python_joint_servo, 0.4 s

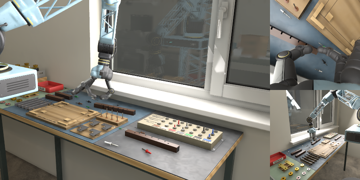R joints 34 56 44 109 -46 53 -89, 615 -16 59, -26 0 -97, -55 82 15, 14, tips 0 -20 158, 30 124 157, 0 18 160, -30 122 159. Torso joints 512. Camera -449 -945 509, 80 53 -27, 55 -83 2
arm.servo_j([0.601, 0.976, 0.759, 1.894, -0.796, 0.925, -1.548])
arm.gripper.move(0.014)
arm.move_thumb(0.000, -0.020, 0.158)
arm.move_index(0.030, 0.124, 0.157)
arm.move_middle(0.000, 0.018, 0.160)
arm.move_ring(-0.030, 0.122, 0.159)
torso.move(0.512)

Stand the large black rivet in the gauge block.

arm.servo_j([0.434, 1.042, 0.780, 1.813, -0.846, 0.936, -1.532])
arm.move_ring(-0.030, 0.125, 0.156)
